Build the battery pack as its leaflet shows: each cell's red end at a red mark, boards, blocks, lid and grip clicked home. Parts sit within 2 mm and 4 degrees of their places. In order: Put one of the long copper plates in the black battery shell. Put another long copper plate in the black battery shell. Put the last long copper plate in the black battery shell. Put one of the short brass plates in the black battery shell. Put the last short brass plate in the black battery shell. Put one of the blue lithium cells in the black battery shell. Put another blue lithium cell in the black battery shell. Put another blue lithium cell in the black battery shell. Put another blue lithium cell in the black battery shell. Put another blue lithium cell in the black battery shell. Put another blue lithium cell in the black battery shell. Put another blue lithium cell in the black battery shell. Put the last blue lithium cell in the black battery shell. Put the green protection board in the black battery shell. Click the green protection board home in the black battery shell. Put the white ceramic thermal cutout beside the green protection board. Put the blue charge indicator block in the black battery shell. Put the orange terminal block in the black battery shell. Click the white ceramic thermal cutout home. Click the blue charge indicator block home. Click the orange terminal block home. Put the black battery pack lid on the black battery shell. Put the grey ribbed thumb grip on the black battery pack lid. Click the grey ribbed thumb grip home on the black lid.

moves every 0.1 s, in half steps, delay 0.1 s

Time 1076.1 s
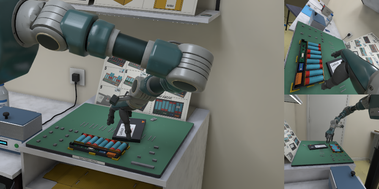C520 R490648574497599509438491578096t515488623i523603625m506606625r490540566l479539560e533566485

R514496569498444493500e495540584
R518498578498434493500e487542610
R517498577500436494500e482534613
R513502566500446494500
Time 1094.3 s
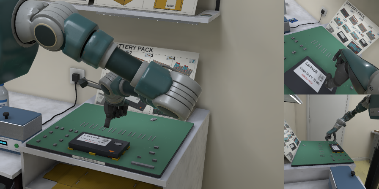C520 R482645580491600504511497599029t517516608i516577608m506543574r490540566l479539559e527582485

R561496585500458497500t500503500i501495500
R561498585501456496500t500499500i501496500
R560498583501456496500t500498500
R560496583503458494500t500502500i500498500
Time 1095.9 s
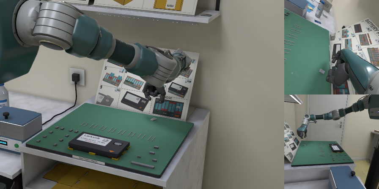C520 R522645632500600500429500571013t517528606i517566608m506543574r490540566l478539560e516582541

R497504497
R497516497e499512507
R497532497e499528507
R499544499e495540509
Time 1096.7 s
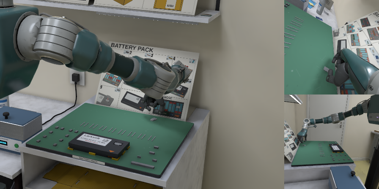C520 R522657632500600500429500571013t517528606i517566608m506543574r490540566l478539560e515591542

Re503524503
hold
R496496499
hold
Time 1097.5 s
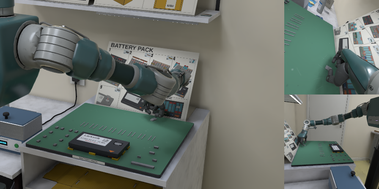C520 R522660631500600500429500571013t517528606i517566608m506543574r490540566l478539560e516596541

R498514496
R497516497
R497516497
R497512497
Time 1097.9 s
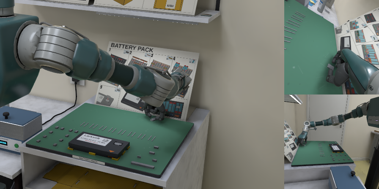C520 R523664631500600500429500571013t517528606i517566608m506543574r490540566l478539560e515597541

R499508499
hold
hold
Rt500503500i500498501
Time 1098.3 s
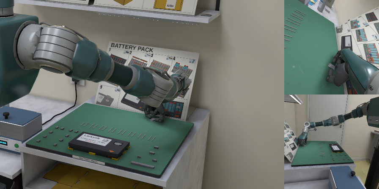C520 R523665631500600500429500571012t517528606i517566607m506543574r490540566l478539560e514598542

Rt500505500i500496501
hold
R497502497i501495500
Ri501495500
Rt501501500i501495500
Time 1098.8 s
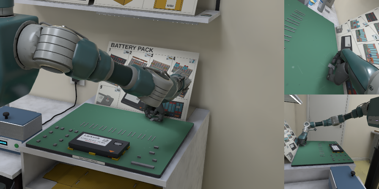C520 R522665631500600500429500571006t517532606i518563608m506543574r490540566l478539560e514598542

Rt500502500i500495500
Rt500503500i500495500
Rt500501500i500499500
Rt500500499i500498499m500500499r500500499l500500499
Rt501502498i501497498m500500497r500500497l501500498
Rl501500497
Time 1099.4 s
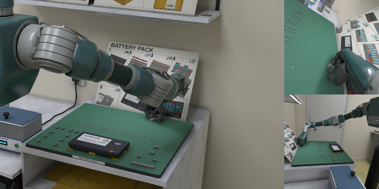C520 R522665631500600500429500571003t517534606i518559608m506543574r490540566l478539560e514598542

Rt501503499i501496499m500500497r500500497
Rt500503499m500500497r500500497l500500498
Rt500504499i500495499m500500497l500501498
R497500495t500505498i500494498m500500497r500500497l501501498
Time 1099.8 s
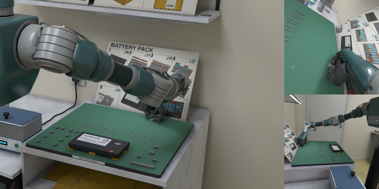C520 R523665631500600500429500571003t518534606i519559608m506543570r490540562l479539557e514598542

R498492496i501494497m500500497l501501498e499488504
R498476496t500506497i501493497m500500497r500501497l500501498e497472506
R497456497m500500497l500500498e496460504
R494446497e497454503
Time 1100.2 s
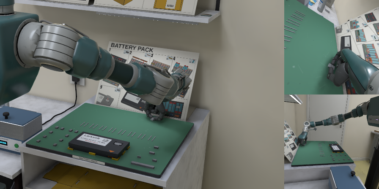C520 R523663631500600500429500571002t518534606i518558608m506543567r490540559l479540554e515595542

R496448499t501507497m500501498r500501498l500501498e497454506
R499456499e496458507
R497468497e492462509
Rm500501499r500501499
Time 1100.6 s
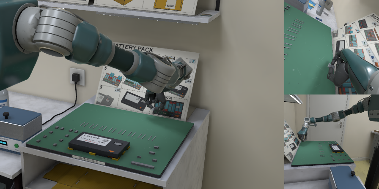C520 R523652631500600500429500571003t517534606i518558608m506544564r490541557l478541552e515586542

R496496499
hold
hold
R497496497
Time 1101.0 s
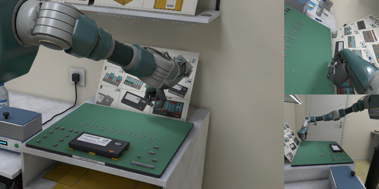C520 R523651631500600500429500571003t518534606i518558608m506545563r490542556l478541551e514583542

hold
R494498492500502500500
R489498482500506500500
R481498461500518500500
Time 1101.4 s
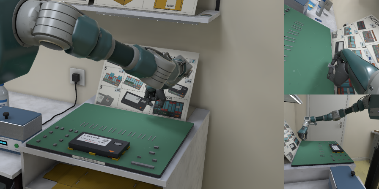C520 R522650630500600500430500572003t518534606i518558608m506545563r490542556l478541551e515583541

R471498442500528500500
R463498421500536500500
R456498412500542500500
R450498406500546500500
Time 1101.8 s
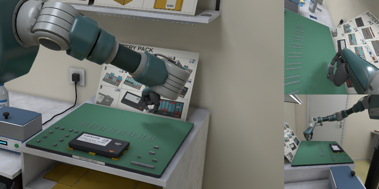C520 R516650616501600500448501586003t518534606i518558608m506545563r490542556l478541551e524585521

R445500402500550500500e522482391
R444500398500550503500e506498392
R445498397500550503500e496500400
R448498397500552500500
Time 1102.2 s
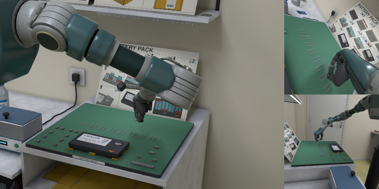C520 R505650594500600500482500598003t518534606i518558608m506545563r490542556l478541551e529582496

R448500399499552499500
R451500408500548500500
R459502420500542500500
R467506435500534500500
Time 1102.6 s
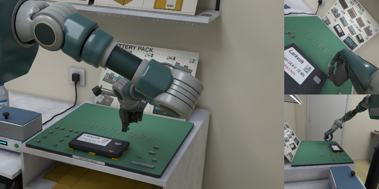C520 R494650573500600501518499598003t518534606i518558608m506545563r490542556l478541551e527580479

R475512453499524499500
R483518471499514499500
R489524485499508501500
R494522492
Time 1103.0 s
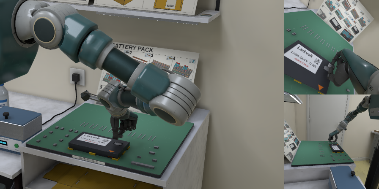C520 R490653564500600501534499594003t518534606i518558608m506545563r490542556l478541551e524582473

R497514497499500499500
hold
hold
hold
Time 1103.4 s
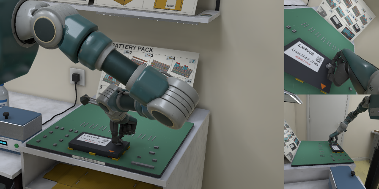C520 R490656564500600500534500594003t518534606i518558608m506545563r490542556l478541551e523584473

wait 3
R497506500500504503500
R496512502500506506500
R496512502500504506500
R497506500
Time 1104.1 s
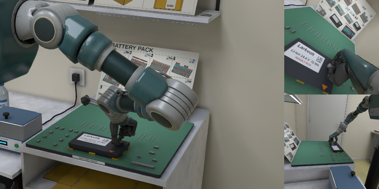C520 R489658564497600500537501593003t518534606i518558608m506545563r490542556l478541551e523585473

R497504500
R497504500
hold
R499502499
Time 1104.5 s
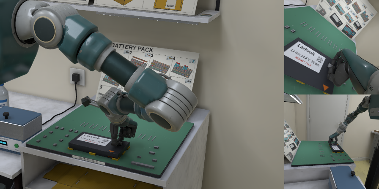C520 R489659564497600500537501593003t518534606i518558608m506545563r490542556l478541551e522585473

hold
Rt500506498i501493496r499501499
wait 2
Rt500503499i501496498
Rt500500499i500500501r501500500
Rt500499500i500501500
Rt500498500i500502500
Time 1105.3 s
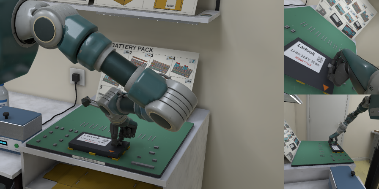C520 R489659564497600500537501593004t517533606i518558608m506545563r490543556l478542551e522585473

Rt500497501i500503500
Rt500496501i499503500
Rt500498500i499504500m500499502r499499502l500499501
hold
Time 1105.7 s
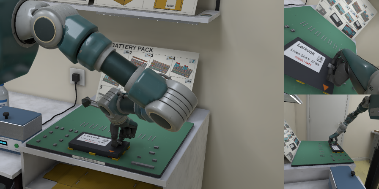C520 R490659564497600500537501593008t517530607i518561608m506545563r491543556l478542551e522585473

R497498500r500499501
R497496500t500501500
R497492500m500500501r500500501l501500501
R497488500m500500505r500498503
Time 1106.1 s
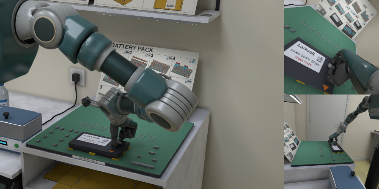C520 R489659564497600500537501593010t518529607i518564608m506544565r490542557l478541552e522585473

R497486497m500500506r500499506l501499505
R496482496m500500506
R496484496m500500505r500500504
Rm500500502l500500502
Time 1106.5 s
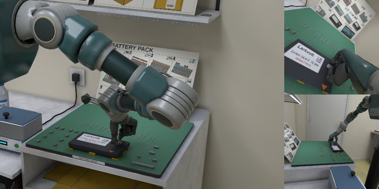C520 R489656564497600500537501593009t518530607i517564608m506544571r490540563l479540556e523584473

Rm500500502r500500502l500500502
hold
hold
Rt500505500i501494500r500500501l500500501
hold
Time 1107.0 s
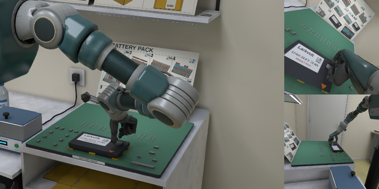C520 R489655564497600500537501593009t518530607i517564608m506544574r490540565l479539559e524583473

Ri501494500
Ri501494500
Ri501494500
Rt500501499i501494499
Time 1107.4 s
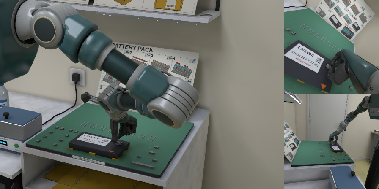C520 R489655564497600500537501593000t518535607i519556609m506544574r490540566l479539560e524583473

Rt500502500i500496499
R497498500t500503500
Rt500504500
R497500500t500504500
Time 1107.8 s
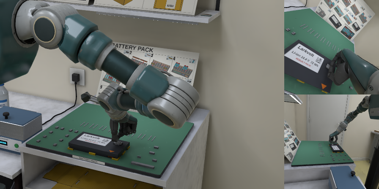C520 R489655564497600500537501593000t518537607i519552608m506544574r490540566l479539560e523583473

R497502500t500505500
R497506500t500502499i500498499
R497508497i501497498m500500498r500500498l500500498
R497510497t501502498m500500497r500500497
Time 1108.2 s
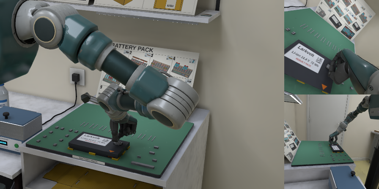C520 R489656564497600500537501593000t517540607i519552608m506544574r490540566l479539560e523584473

R499512499m500500497l501500497
R497512500m500500497r500500497
R499514499t501505497i501494497l500501498
R499520499t502513492i502488492m500500498
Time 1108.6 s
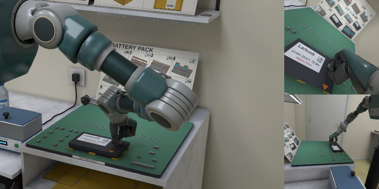C520 R489658564497600501537500593000t518540605i520551607m507544570r491540562l479539556e523585473

R499522499t503520487i504482487m500500497r499501498l500500498
R499520499t503521487i503482487m500500497r500500497l500501498
Rm500500497
R500520497m500500497r500501497l500501498
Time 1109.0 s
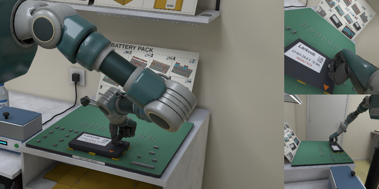C520 R489658564497600502537500593000t517540604i520550606m507544567r490541560l478541554e522585473

R500516497m500500497l500501498
R500508497m500501498
R500500497m500501498r500501498l500500498
R500492497
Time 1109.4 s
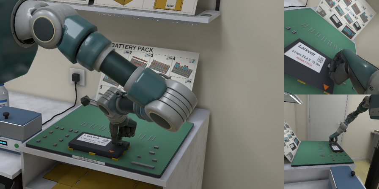C520 R489658564496600501537500593000t517541605i520550606m507545564r490542557l478542552e522585473

R499490499r500501499
R497492500
Rt504520485
hold
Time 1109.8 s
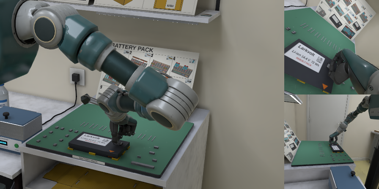C520 R489657564497600500537501593000t517541606i520550607m507545563r490543556l478541551e523584473

hold
R499494499t503517488i503484488m500500501l500500501
R499486499t502505495i501497495m500499505r500499502l501499503e509484505
R499472501t500490499i498514500m500499509r500498505l501498507
R497462500t500485500i498521501m500501508r500498509l500498504
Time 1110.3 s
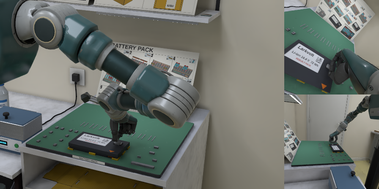C520 R489655564497600500537501593000t517541605i520551606m507544566r490542557l478541553e524583473

R499450499m500500506
R499444499t499489503i498509501m500499504l500500502
R497448500t499495501i499502500
R497456500r500500501l501501503
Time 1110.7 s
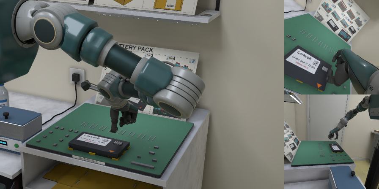C520 R489644564497600500537501593017t517525607i517570608m507544574r490540565l478539557e527577473

R497468500l501500502
R497480500i500499500
R497490500
hold
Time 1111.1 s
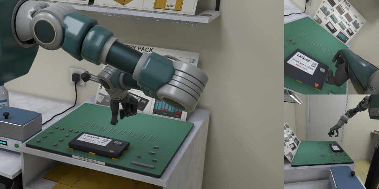C520 R489638564497600500537501593018t516524606i517570608m507543574r490540566l479539559e528573474

hold
hold
hold
hold
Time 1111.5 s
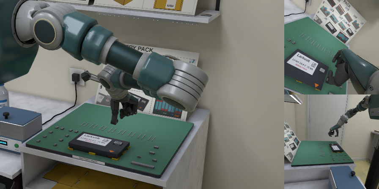C520 R489638564497600500537501593018t516524606i517570608m507543574r490540566l479539559e528573474

hold
hold
hold
hold
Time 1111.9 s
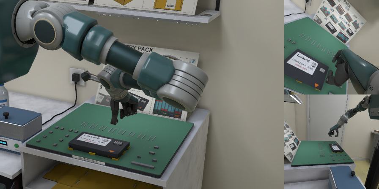C520 R489638564497600500537501593018t516524606i517570608m507543574r490540566l479539559e528573474

done
